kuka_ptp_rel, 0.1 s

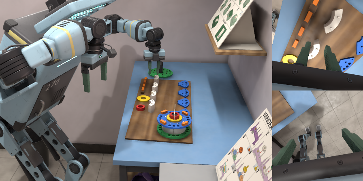R joints 152 43 -91 113 -60 99 -107, 410 -175 313, 0 0 -100, 0 -100 0, 110. L joints 106 94 -77 116 90 -89 146, 374 502 109, 0 0 -100, 82 57 0, 33. Torso joints 367. Base. Camera 1046 -1215 841, -38 83 -42, 91 41 0

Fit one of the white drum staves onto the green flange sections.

R: PTP_REL {A1 0.04, A2 0.01, A3 0.02, A4 0.07, A5 0.03, A6 0.00, A7 0.06}
L: PTP_REL {A1 -0.26, A2 -3.87, A3 0.79, A4 1.48, A5 -0.87, A6 -0.87, A7 1.89}
